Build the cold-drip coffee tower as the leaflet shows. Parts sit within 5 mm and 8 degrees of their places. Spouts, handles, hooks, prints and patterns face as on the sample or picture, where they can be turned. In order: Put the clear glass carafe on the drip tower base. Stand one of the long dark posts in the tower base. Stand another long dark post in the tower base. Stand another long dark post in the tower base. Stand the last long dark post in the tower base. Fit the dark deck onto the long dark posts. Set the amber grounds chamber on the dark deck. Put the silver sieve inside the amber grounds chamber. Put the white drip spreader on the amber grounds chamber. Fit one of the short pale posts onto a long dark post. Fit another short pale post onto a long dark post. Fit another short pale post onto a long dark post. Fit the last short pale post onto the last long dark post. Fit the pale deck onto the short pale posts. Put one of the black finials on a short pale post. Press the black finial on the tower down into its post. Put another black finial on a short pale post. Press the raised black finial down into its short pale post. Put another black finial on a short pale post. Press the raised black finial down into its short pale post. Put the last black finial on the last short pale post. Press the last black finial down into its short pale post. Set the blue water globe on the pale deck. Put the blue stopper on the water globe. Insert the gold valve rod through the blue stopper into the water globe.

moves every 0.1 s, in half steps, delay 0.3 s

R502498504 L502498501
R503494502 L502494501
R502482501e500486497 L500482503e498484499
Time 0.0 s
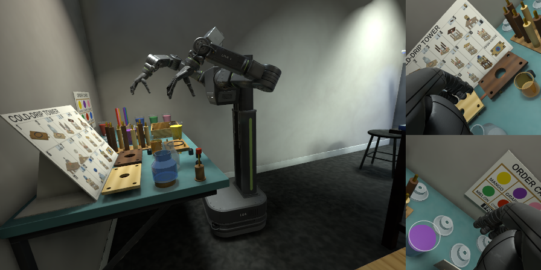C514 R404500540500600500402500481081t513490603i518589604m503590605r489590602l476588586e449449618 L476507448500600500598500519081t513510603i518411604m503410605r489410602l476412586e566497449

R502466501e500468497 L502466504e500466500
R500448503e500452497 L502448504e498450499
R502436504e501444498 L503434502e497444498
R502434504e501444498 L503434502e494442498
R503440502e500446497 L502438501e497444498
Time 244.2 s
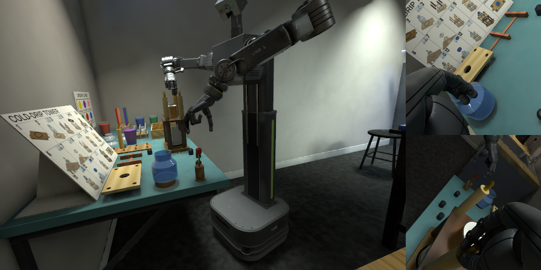C514 R459505512500600500519500402000t513535603i521548605m505542603r491536547l482535543e455455608 L493536402500600500600500502065t513500605i520422605m505422605r492466555l482467550e584459401

Rt500501500i499498499
Rt500501500i499500500m500500499r500500499l500501500
Rt500500499i500501500m500501499l500501499
Rt500499500i500501500m500502500
Rt500498499i500502499m500503500
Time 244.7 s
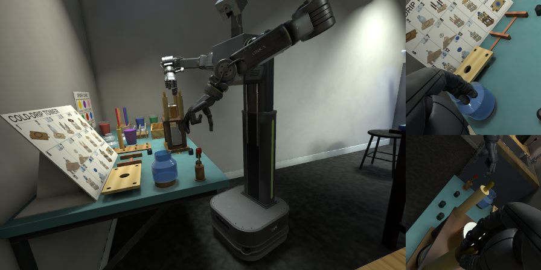C514 R460505512500600500519500402001t513533604i520550606m505543604r491536547l481535543e455454608 L494536402500600500600500502065t513500605i520422605m505422605r492466555l482467550e584459401

Rt500497500i500502500m500503500
Rt500490501i500508500m500513501r500500502l501499503
Rt500485501i500512500m500522501r500499503l501498504
Rt500485501r500498506l501497504
Rm500510501r500499504l500499503
Rr500500502l500500503
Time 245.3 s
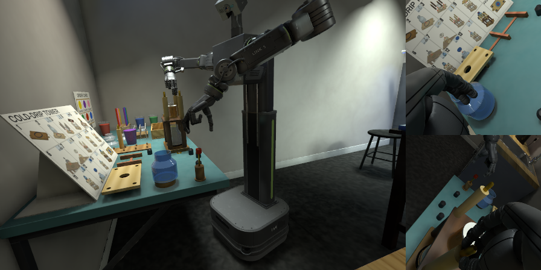C514 R460505512500600500519500402009t513529604i520554606m505547604r491536547l481535543e455454608 L494536402500600500600500502065t513500605i520422605m505422605r492466555l482467550e584459401

Rr500500502
Rm500499500
Rl500500501
R502490501r500500502
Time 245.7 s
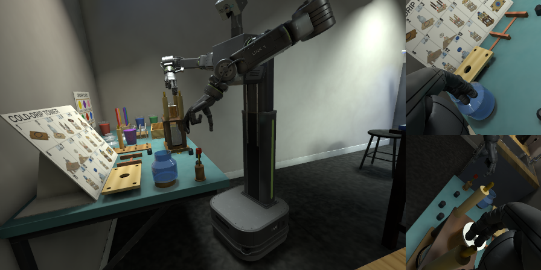C514 R460505512500600500519500402038t513515605i520564605m505565605r491534553l482533548e455454608 L494536402500600500600500502065t513500605i520422605m505422605r492466555l482467550e584459401

R502474501500504500500
R490452500500510500500
R470432497500520500500e504470498
R440438493500526500500
R411468486500528500500
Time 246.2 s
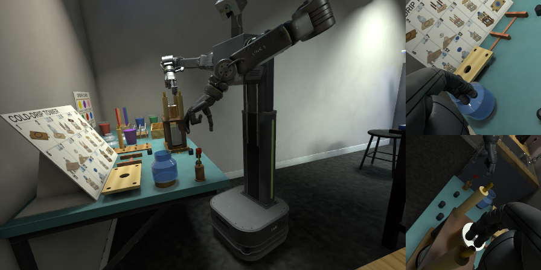C514 R460503512500600500518500402038t513514605i520564605m505565605r492534555l482533549e455454608 L494536402500600500600500502065t513500605i520422605m505422605r492466555l482467550e584459401

R389502482500528500500
R376528479499526502500
R372542481499526502500
R372546481499526502500e475512454
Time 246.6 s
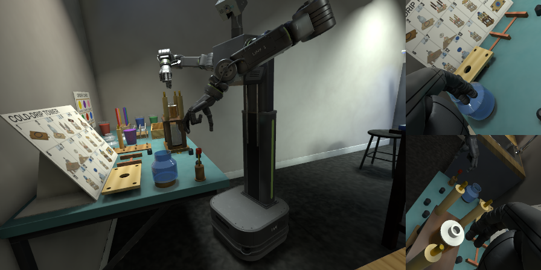C514 R450495510500600501504501400038t513514605i520564605m505565605r491534555l482533549e454450606 L494536402500600500600500502065t513500605i520422605m505422605r492466555l482467550e584460401

R372548481499524502500e474510448
R372550481500524503500
R372550481500524503500
R372552481500524503500
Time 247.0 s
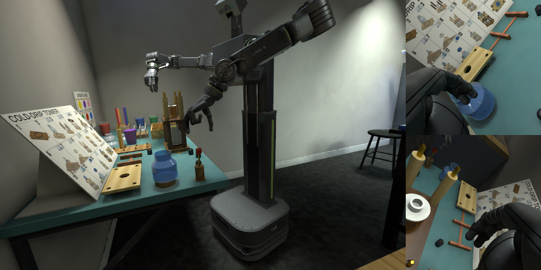C514 R432500507501600500492500400038t513514605i520564605m505565605r491534555l482533549e452452602 L493536402500600500600500502065t513500605i520422605m505422605r492466555l482467550e584460401

R372552481500524503500
R373550480499526502500
R374554481500526503500e480534407
R379562482500526503500e483540400
